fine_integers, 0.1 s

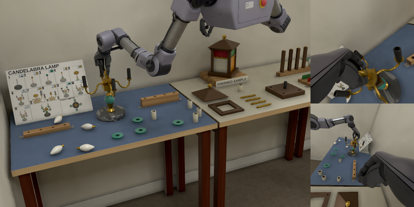R 395 -256 376, -21 25 -94, 66 75 5, 0, tips 15 41 124, 21 51 125, 5 49 125, -12 41 60, -27 39 55. L 589 302 253, 0 2 -100, -94 33 0, 20, tips 15 -29 124, 22 -64 125, 5 -65 125, -12 -42 56, -28 -39 51. Base. Camera -943 1234 831, 71 -58 -40, -65 -76 -5
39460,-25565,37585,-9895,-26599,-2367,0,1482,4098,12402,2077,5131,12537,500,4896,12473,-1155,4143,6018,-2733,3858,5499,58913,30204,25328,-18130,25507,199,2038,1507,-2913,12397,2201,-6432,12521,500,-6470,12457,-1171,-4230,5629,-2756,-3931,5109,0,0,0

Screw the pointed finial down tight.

39471,-25581,37594,-9895,-26602,-2349,0,1502,4411,12302,2077,4934,12450,500,4868,12393,-1148,4141,6027,-2735,3855,5506,58981,30254,25343,-11846,29088,107,582,1637,-4511,11897,2107,-5541,12203,500,-5727,12170,-1161,-4241,5616,-2725,-3904,5167,3,10,-2
